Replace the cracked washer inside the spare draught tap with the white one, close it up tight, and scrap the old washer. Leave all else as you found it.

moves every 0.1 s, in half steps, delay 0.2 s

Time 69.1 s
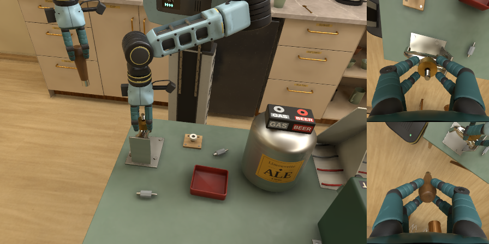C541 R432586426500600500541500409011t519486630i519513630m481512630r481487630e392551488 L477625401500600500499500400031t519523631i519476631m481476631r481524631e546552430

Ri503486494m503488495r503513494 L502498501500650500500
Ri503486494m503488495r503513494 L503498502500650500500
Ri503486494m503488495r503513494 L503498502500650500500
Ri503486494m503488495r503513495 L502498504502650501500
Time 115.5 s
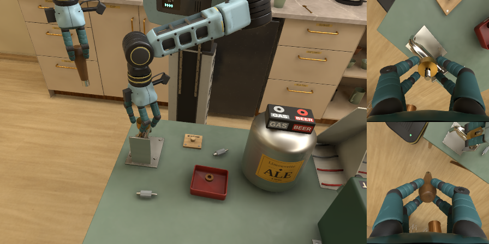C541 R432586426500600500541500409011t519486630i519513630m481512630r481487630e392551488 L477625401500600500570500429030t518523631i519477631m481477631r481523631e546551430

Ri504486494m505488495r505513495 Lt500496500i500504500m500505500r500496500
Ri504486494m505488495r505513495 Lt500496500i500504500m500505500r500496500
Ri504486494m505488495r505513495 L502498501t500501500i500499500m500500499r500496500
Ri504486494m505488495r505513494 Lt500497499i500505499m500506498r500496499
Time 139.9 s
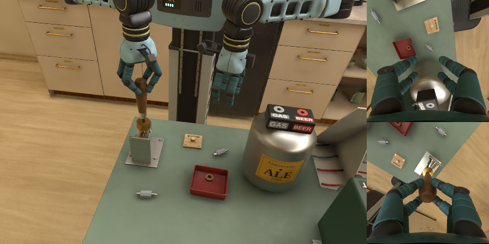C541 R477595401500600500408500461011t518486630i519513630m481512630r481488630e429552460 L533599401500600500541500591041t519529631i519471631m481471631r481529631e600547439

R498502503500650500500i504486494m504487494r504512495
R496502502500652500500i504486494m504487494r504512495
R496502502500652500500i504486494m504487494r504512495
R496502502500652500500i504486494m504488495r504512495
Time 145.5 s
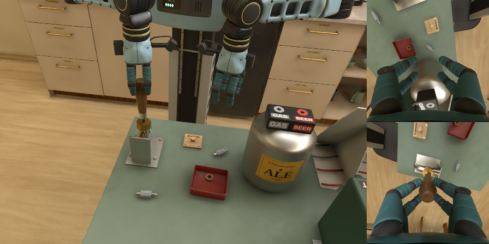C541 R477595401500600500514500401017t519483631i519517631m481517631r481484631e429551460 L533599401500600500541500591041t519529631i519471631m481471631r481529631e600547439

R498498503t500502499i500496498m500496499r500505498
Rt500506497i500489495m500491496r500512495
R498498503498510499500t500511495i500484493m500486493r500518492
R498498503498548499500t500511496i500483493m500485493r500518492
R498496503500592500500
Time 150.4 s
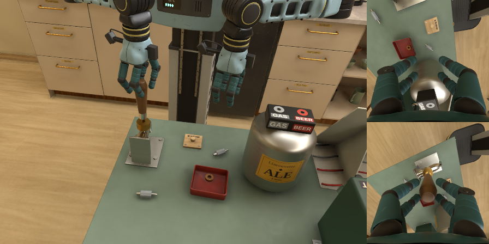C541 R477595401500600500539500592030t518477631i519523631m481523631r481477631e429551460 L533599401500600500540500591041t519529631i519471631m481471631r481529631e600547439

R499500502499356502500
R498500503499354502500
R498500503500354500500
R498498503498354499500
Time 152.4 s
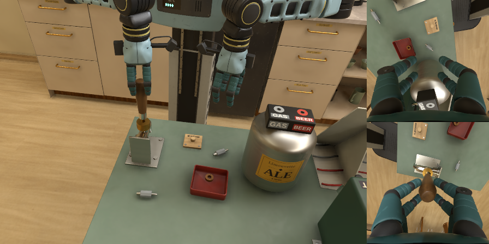C541 R477595401500600500513500401020t518481631i519518631m481518631r481482631e428551460 L533599401500600500540500591041t519529631i519471631m481471631r481529631e600547439

Rt500504500i500495500m500501500r500499500
Rt500502499i500496498m500495498r500504498
R498500503500510500500t500505498i500490496m500489496r500511496
R498500503500548500500t500506497i500489495m500487495r500513495
R498498503500592500500r500511496
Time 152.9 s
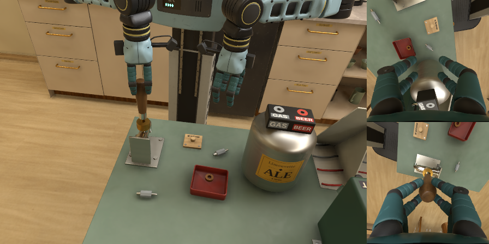C541 R477595401500600500514500401013t518485631i519514631m481515631r481484631e429551460 L533599401500600500541500591041t519529631i519471631m481471631r481529631e600547439

R498498503500624500500
R498498503500638500500t500506498i500489496m500487495r500512496
R498498503500642500500t500507498i500488495m500486494r500514495
R498498503500644500500t500508497i500486494m500484493r500515494
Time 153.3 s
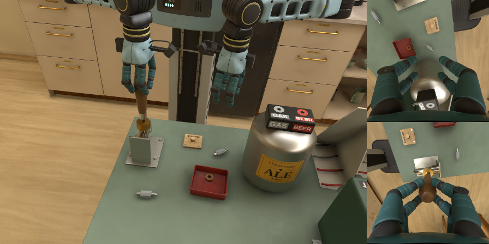C541 R477596401500600500466500406011t519486630i519513630m481514631r481485630e429551460 L533599401500600500540500591041t519529631i519471631m481471631r481529631e600547439

R500498504500646500500
R500498504500646500500
R500496504498646499500
R500496504498644499500
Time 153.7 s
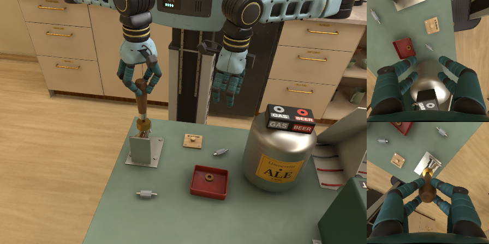C541 R477596401500600500409500459009t519487630i519512630m481514631r481485630e429551460 L533599401500600500541500591041t519529631i519471631m481471631r481529631e600547439

R500496504500644500500
R501496503500644500500
R501496503500646500500
R501496503500646500500
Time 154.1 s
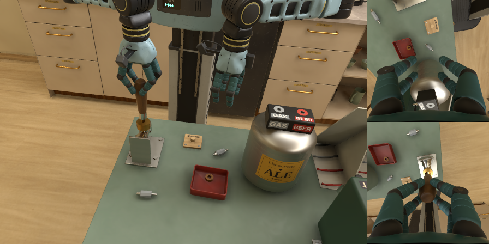C541 R477596401500600500407500537008t519487630i519512630m481514631r481485630e428551460 L533599401500600500541500591041t519529631i519471631m481471631r481529631e600547439

R501496503500646500500
R501496503500646500500
R501496503500646500500
R499496502500646500500
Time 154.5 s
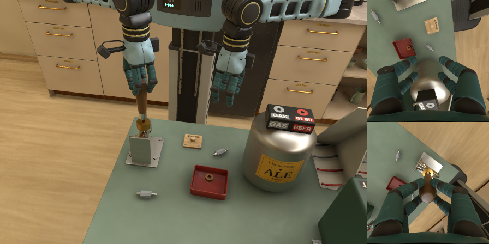C541 R477596401500600500463500593008t519487630i519512630m481514631r481485630e428551460 L533599401500600500541500591041t519529631i519471631m481471631r481529631e600547439

R499496502500644500500
R499496502500644500500
R499496502500644500500
R499496502500646500500
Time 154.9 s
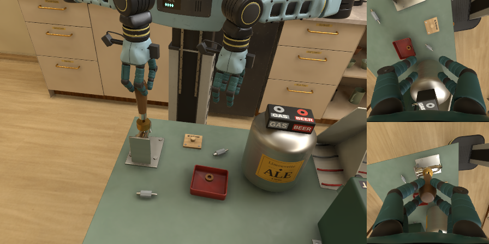C541 R477596402500600500542500591008t519487630i519512630m481514631r481485630e428551460 L533599401500600500540500591041t519529631i519471631m481471631r481529631e600547439

R499496502500646500500
R499496502500646500500
R499496502500646500500
R497496501500636500500m500485494
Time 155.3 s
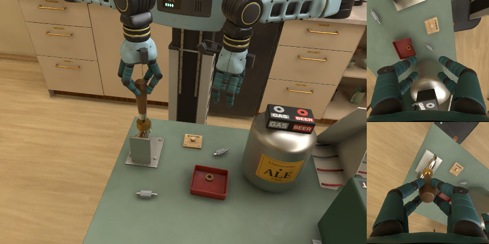C541 R477596402500600500594500533008t519487630i519512630m481513631r481485630e428550460 L533599401500600500540500591041t519529631i519471631m481471631r481529631e600547439

R497496501500600500500t499502499i500493496m500492496r500509496
R496498502500560500500t499495500i500503499m500502499r500499499
Rt499491502i500510501m500509501r500493501
R496498502500512500500t500491502i500511501m500509501r500492501
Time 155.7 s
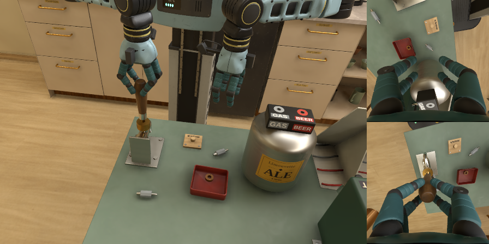C541 R477596401500600500594500466010t519486630i519512630m481514631r481485630e429550460 L534599401500600500540500591041t519529631i519471631m481471631r481529631e600547439

R498498503t500493501i500510501m500508501r500492501
Rt500498500i500504500m500503500r500496500
Rr500499500
Ri500499500
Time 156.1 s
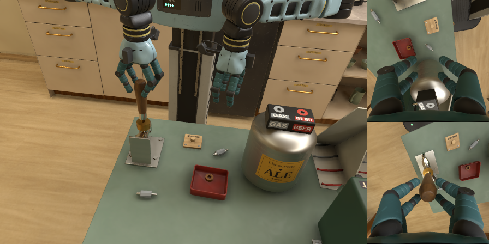C541 R477596401500600500591500458030t519477631i519523631m481523631r481477631e429550460 L533599401500600500541500591041t519529631i519471631m481471631r481529631e600547439

hold
R498500503498488499500
R498500503498450499500
R498498503500408500500
R499498502500376500500
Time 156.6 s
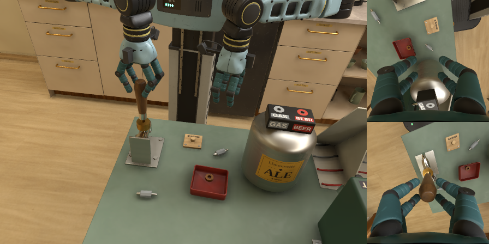C541 R477596401500600500592500461029t518477631i519523631m481523631r481477631e428550460 L533599401500600500540500591041t519529631i519471631m481471631r481529631e600547439

R499498502500362500500
R501500503500358500500
R500500504500356500500
R498498503500354500500
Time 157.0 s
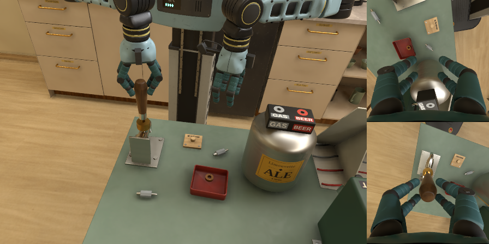C541 R477596401500600500597500526029t518477631i519523631m481523631r481477631e428550460 L533599401500600500540500591041t519529631i519471631m481471631r481529631e600547439

R498498503500354500500
R498498503500354500500
R500498504498356499500
R501498503498356499500
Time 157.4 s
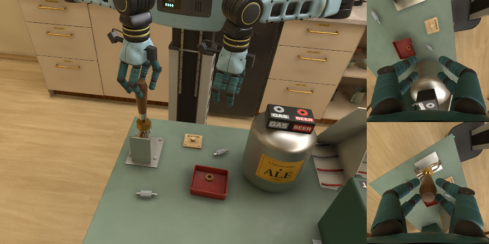C541 R477596401500600500548499588029t518477631i519523631m481523631r481477631e429550460 L533599401500600500540500591041t519529631i519471631m481471631r481529631e600547439

R499500502498354499500
R498500503497354501500
R498500503497354501500
R498498503500354500500
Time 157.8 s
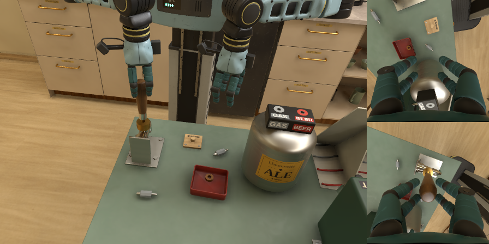C541 R477596401500600500470500595029t518477631i519523631m481523631r481477631e429551460 L533599401500600500540500591041t519529631i519471631m481471631r481529631e600547439

R498498503500354500500
R498498503500356500500
R499498502498356499500
R499498502498356499500
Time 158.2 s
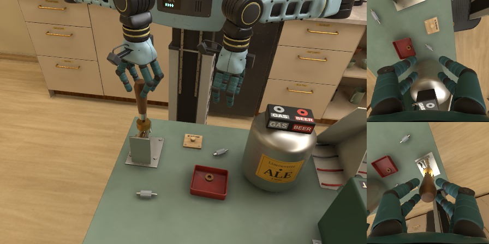C541 R477596401500600500410500543029t518477631i519523631m481523631r481477631e429551460 L533599401500600500540500591041t519529631i519471631m481471631r481529631e600547439

R498500503498354499500
R500500504500354500500
R498500503500354500500
R498498503500354500500
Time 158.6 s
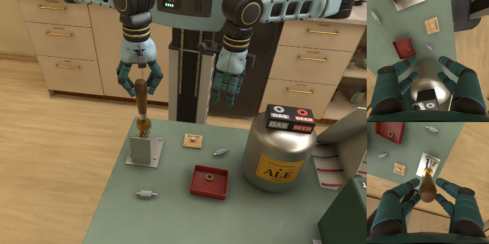C541 R477596401500600500406500465029t518477631i519523631m481523631r481477631e428551460 L533599401500600500541500591041t519529631i519471631m481471631r481529631e600547439

R498498503500354500500
R498498503498354499500
R499500502498364499500t500505500i500495500m500495500r500505500
R499500502500400500500
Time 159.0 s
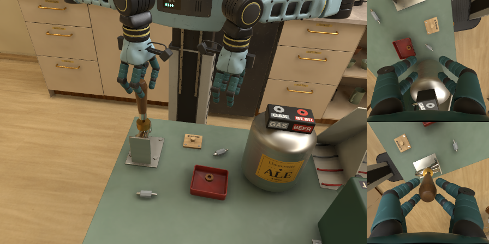C541 R477596401500600500461500408029t518477631i519523631m481523631r481477631e429551460 L533599401500600500541500591041t519529631i519471631m481471631r481529631e600547439

R499500502500440500500t500505500i500495500m500495500r500505500
Rt500505500i500495500m500495500r500505500
Rt500505500i500495500m500495500r500505500
Rt500500499i500495500m500495500r500505500
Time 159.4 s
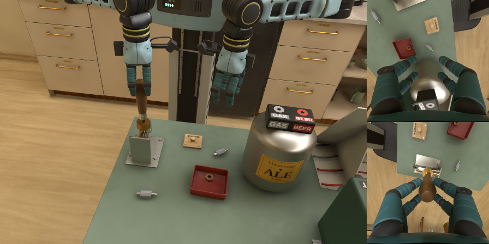C541 R477596401500600500513500401019t518482631i519518631m481518631r481482631e429551460 L533599401500600500540500591041t519529631i519471631m481471631r481529631e600547439

Rt500499500i500495500m500499500r500500499
Rt500504498i500496498m500495498r500505498
Rt500510497i500491496m500490496r500511496
R500498504500528500500t500513495i500486493m500485493r500518493
R500498504500572500500i500486494m500485494
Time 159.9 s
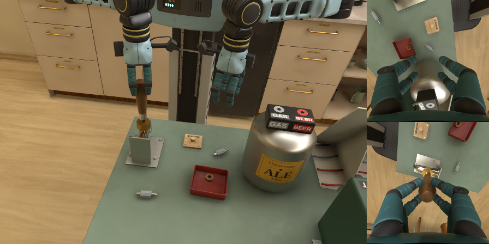C541 R477596401500600500516500401014t519483631i519514631m481515631r481484631e429551460 L533599401500600500540500591041t519529631i519471631m481471631r481529631e600547439

R498498503500610500500t500510497i500486494
R498496503500632500500
R498496503500642500500t499509497
R498498503500644500500
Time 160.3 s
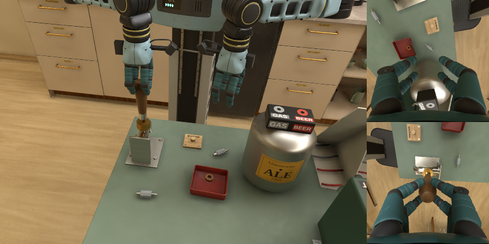C541 R477596401500600500486500401009t519487630i519513630m481513630r481486631e429551460 L533599401500600500541500591041t519529631i519471631m481471631r481529631e600547439

R501498503500646500500
R501496503500646500500
R501496503500646500500
R499496502500646500500
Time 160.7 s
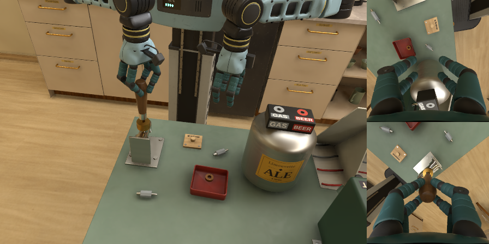C541 R477596401500600500420501441009t519488630i519513630m481513631r481487631e428551460 L533599401500600500540500591041t519529631i519471631m481471631r481529631e600547439

R499496502500646500500
R499496502500646500500
R501496503500646500500
R501496503500646500500m500485493
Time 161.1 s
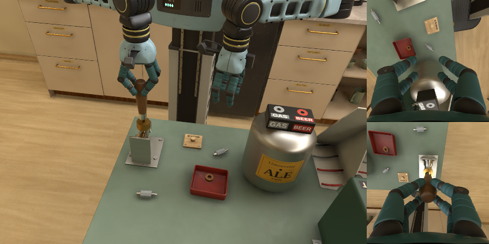C541 R477596401500600500402500518009t519488630i519513630m481513631r481487631e429551460 L533599401500600500541500591041t519529631i519471631m481471631r481529631e600547439

R499496502500646500500
R499496502500646500500
R499496502500646500500
R499496502500646500500
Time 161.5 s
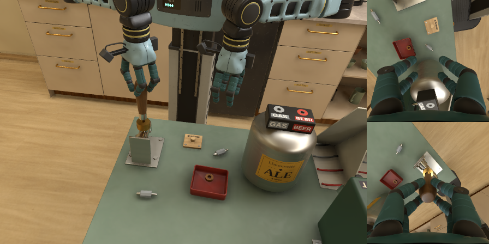C541 R477596401500600500445500584009t519488630i519513630m481513631r481487631e428551460 L533599401500600500541500591041t519529631i519471631m481471631r481529631e600547439

R499496502500644500500
R499496502500644500500
R499496502500646500500
R499496502500646500500
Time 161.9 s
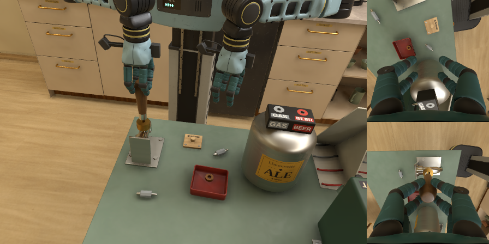C541 R477596401500600500523500597009t519488630i519513630m481513631r481487631e428551460 L533599401500600500540500591041t519529631i519471631m481471631r481529631e600547439

R499496502500646500500
R499496502501646498500
R499496502501646498500
R499496502500646500500t499507497r501514494
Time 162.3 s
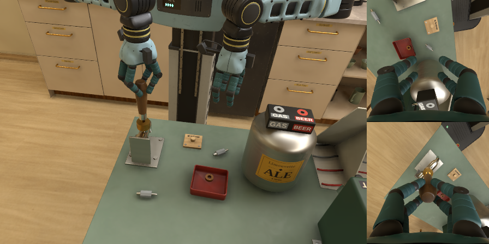C541 R477596401500600500586500551009t519488630i519513630m481513631r481487631e428550460 L533599401500600500540500591041t519529631i519471631m481471631r481529631e600547439

R499496502500620500500t500504498i500493497m500493497r500507497
R499498502500580500500t500499500i500501500m500501500r500499500
R499498502500542500500t500498500i500503500m500503500r500498500
Rt500496500i500504500m500504500r500496500
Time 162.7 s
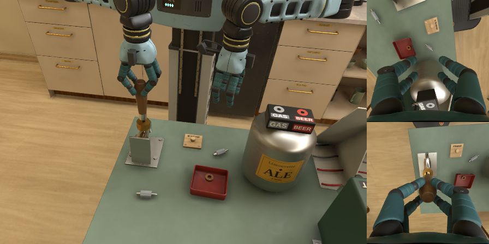C541 R477596401500600500597500475009t519487630i519513630m481513631r481487631e429550460 L533599401500600500541500591041t519529631i519471631m481471631r481529631e600547439

Rt499492500i500508500m500508500r500492500
Rt499491500i500509500m500508500r500492500
Ri500506500m500505500
Rt500498500i500502500r500498500
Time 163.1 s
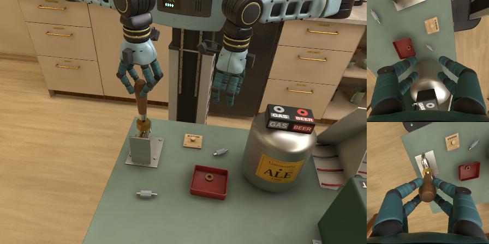C541 R477596401500600500591500458019t519482631i519518631m481518631r481482631e429550460 L533599401500600500540500591041t519529631i519471631m481471631r481529631e600547439

R498498503498490499500
R498498503498452499500
R498498503500410500500
R498500503500378500500
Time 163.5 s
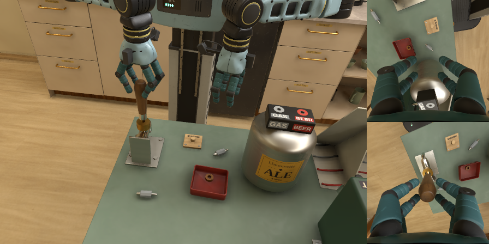C541 R477596401500600500591500459030t519477631i519523631m481523631r481477631e429550460 L533599401500600500540500591041t519529631i519471631m481471631r481529631e600547439

R500500504500364500500
R500500504500360500500
R498498503500358500500
R498498503497358501500
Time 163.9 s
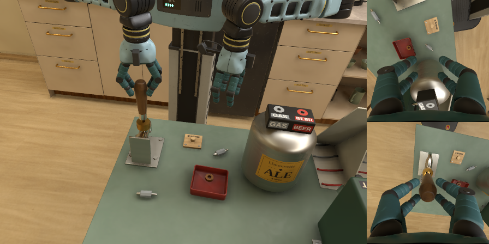C541 R477596401500600500599500515030t519477631i519523631m481523631r481477631e428550460 L533599401500600500540500591041t519529631i519471631m481471631r481529631e600547439

R498498503498356499500
R498498503498356499500
R498500503500356500500
R501500503499358502500
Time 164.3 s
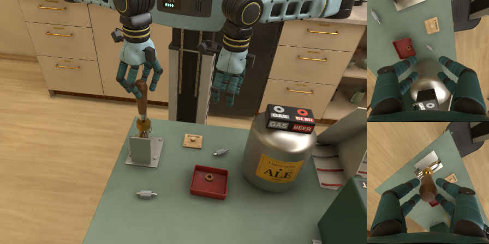C541 R477596401500600500559500581030t519477631i519523631m481523631r481477631e428550460 L533599401500600500541500591041t519529631i519471631m481471631r481529631e600547439

R501500503499358502500
R501498503498358499500
R498498503498356499500
R498498503498356499500
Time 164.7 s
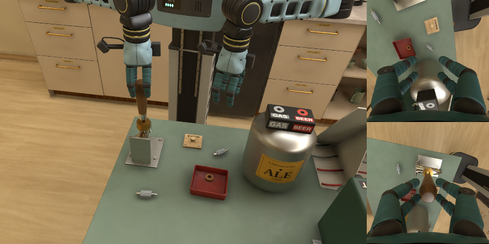C541 R477596401500600500483500599030t519477631i519523631m481523631r481477631e429551460 L533599401500600500540500591041t519529631i519471631m481471631r481529631e600547439

R498498503500356500500
R498498503500358500500
R498498503500358500500
R498500503498358499500
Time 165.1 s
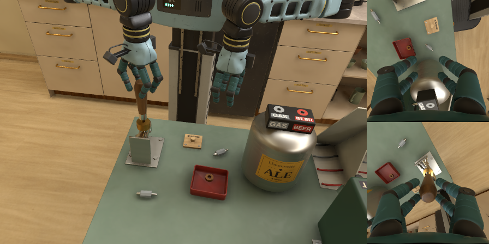C541 R477596401500600500418500557030t519477631i519523631m481523631r481477631e428551460 L533599401500600500541500591041t519529631i519471631m481471631r481529631e600547439

R498500503498356499500
R499500502498356499500
R499498502500356500500
R501498503500358500500
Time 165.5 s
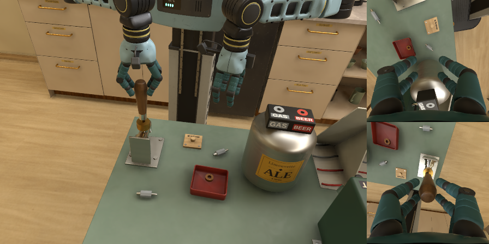C541 R477596401500600500402500481030t519477631i519523631m481523631r481477631e428551460 L533599401500600500541500591041t519529631i519471631m481471631r481529631e600547439

R500498504500358500500
R500500504498358499500
R498500503498366499500t500504500i500496500m500496500r500505500
R498500503500400500500
